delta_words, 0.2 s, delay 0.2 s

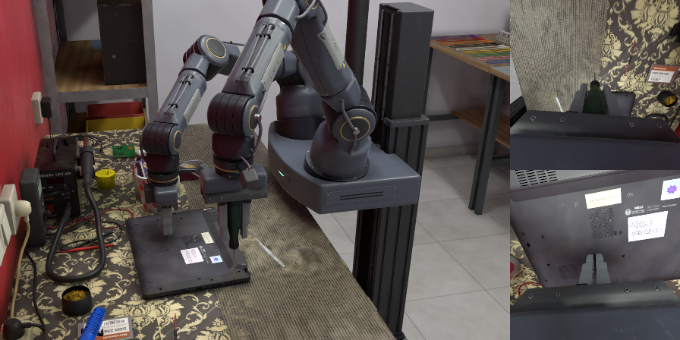R -199 700 1232, 0 100 1, 24 0 -97, 4. L -34 553 963, 0 100 0, -97 0 -24, 26. Base. Camera 747, 0 41 91, 100 -1 0

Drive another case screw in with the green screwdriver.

R left 5 up 21 tipnear 3 cw 1 tipleft 15 open 2 L up 1 away 1 close 26 B500500500
